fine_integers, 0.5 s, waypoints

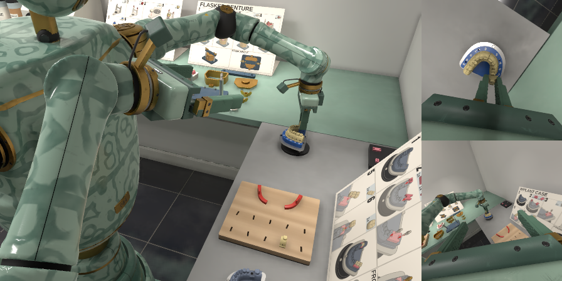R 370 -2 1287, 43 85 -29, 88 -47 -7, 110. L 499 510 938, 1 -1 -100, -23 97 -1, 15. Base. Camera 548 -469 1533, -29 76 -58, 94 35 0
36999,-154,128670,-18288,-10364,-12964,11000,49880,50966,93845,-3690,31143,-105,1507,0,0,0

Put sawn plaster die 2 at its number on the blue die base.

36983,-145,128678,-18284,-10367,-12973,11000,49699,50901,93289,-3687,31140,-112,12,1,0,0
